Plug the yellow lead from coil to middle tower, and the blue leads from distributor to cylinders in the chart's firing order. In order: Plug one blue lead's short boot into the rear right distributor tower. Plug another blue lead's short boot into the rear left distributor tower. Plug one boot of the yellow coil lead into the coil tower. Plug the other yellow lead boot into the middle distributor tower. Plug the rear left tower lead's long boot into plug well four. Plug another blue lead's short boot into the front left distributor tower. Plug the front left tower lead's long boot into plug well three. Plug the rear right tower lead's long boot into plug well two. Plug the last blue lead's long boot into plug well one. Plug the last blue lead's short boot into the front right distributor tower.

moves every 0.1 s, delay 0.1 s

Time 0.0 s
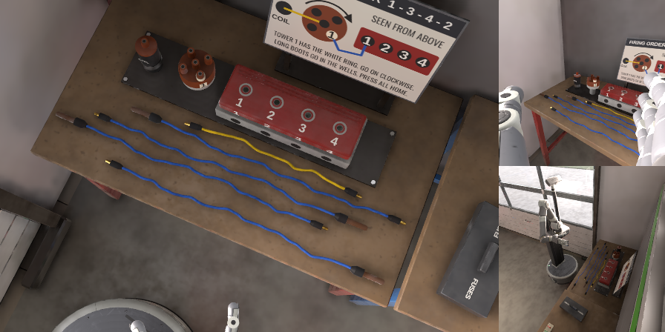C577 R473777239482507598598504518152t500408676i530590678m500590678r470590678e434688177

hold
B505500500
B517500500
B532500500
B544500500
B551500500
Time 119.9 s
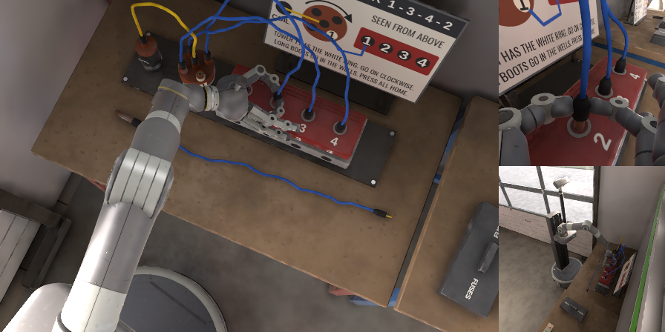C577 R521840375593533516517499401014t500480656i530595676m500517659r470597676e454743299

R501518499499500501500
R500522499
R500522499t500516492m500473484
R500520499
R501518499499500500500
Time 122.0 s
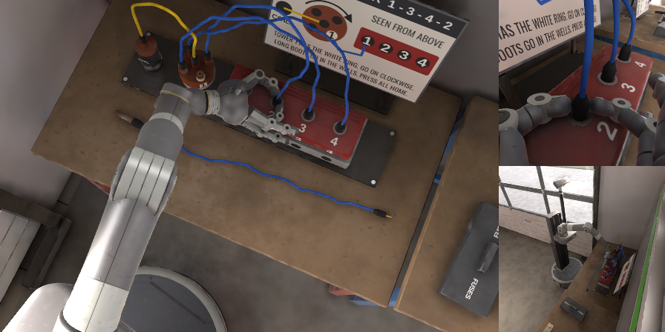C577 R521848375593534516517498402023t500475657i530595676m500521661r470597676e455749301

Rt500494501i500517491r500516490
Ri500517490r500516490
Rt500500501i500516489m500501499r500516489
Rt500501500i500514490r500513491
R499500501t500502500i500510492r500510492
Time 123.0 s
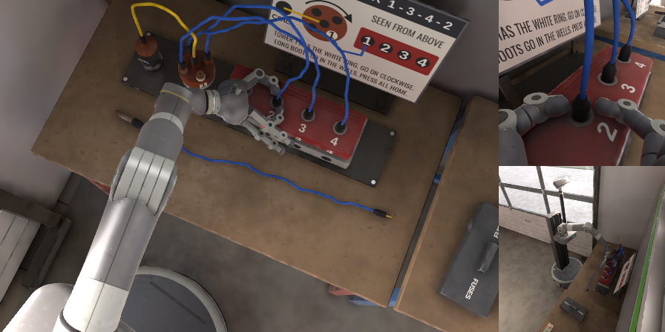C577 R521848375593534515517498401031t500472658i530624657m500526660r470624657e455749301

R478495497501500502500
R477495496502500505500
R470492495504500510500e500475489
R461489493506501515500
R456487491507503518500
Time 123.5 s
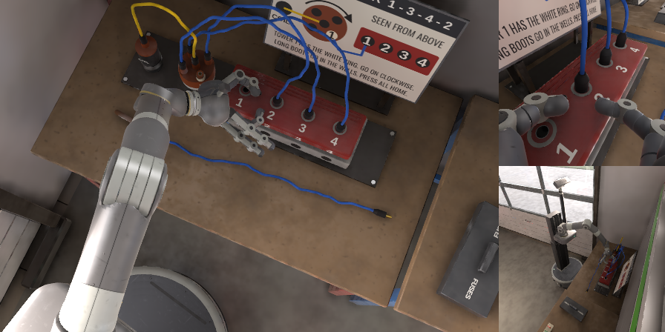C577 R506844373588544518518505402031t500472658i530624657m500526660r470624657e452740299

R453488489507505520500
R452494488507506522500
R453499488508507524500e507475477
R455506489508507526500e513481478
R457512492508507527500e517487480
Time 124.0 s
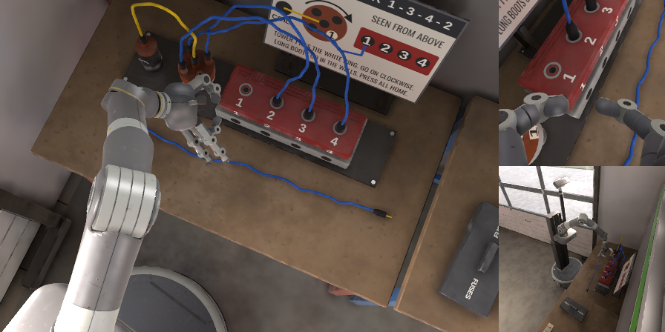C577 R479842366566573519502523403031t500472658i530624657m500526660r470624657e452722287

R457516496507507528500
R457518500506506528500
R458518504505506528500
R459517505504507529500
R462515505504507530500e538522489
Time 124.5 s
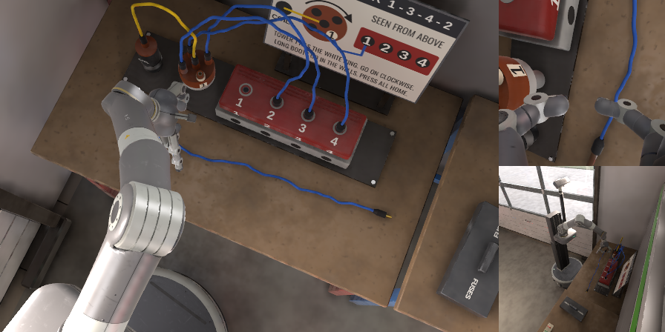C577 R452852364520596521473526407031t500472658i530624657m500526660r470624657e465722280

R465513504503506529500e543528487
R468510503502505529500e546536486
R469507503500503530500
R474505503499501529500
R480504503499501528500
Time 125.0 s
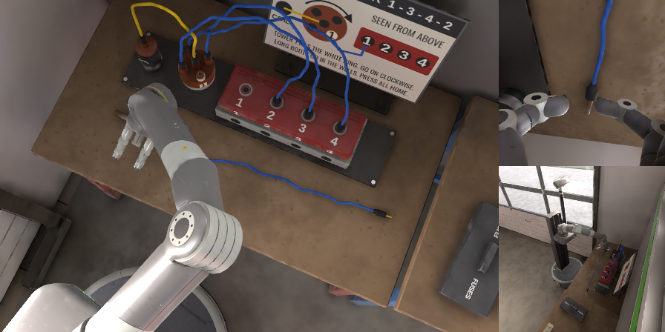C577 R433857365471593521456506410031t500472658i530624657m500526660r470624657e488742274

R486505502499502525500e537562482
R492507501499504520500e529559483
R496509501499504513500e519547487
R498509501499502508500e510530492
R498506500e504516497
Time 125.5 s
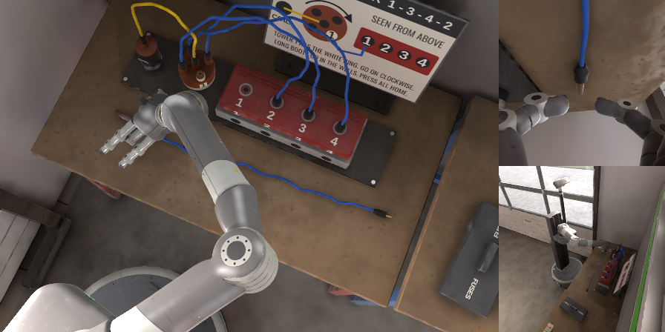C577 R427860366444581520452488413031t500472658i530624657m500526660r470624657e501767268

hold
hold
hold
R499508501500501501500t500498500m500502500
R497517501
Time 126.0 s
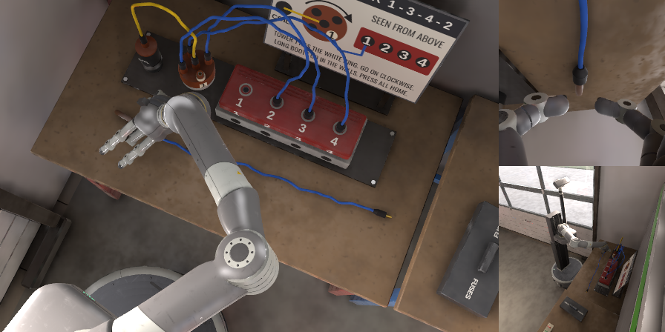C577 R427862366443580520452488413032t500472658i530624657m500527660r470624657e501770267

R495522502
R494522502501500500500
R495519501
R497515500
R498511500
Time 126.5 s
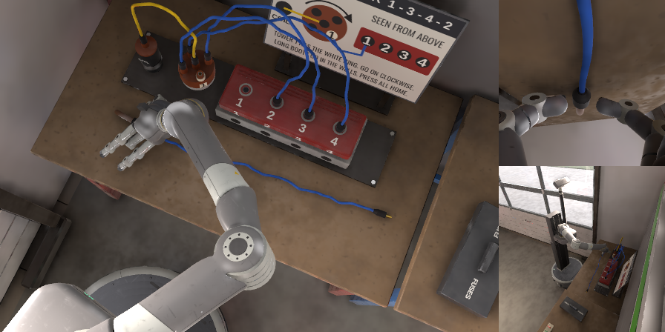C577 R424873367443579520452488413035t500470658i530624657m500528660r470624657e500777270

R499508500
hold
hold
Rt500503502m500496500
Rt500504502m500495500
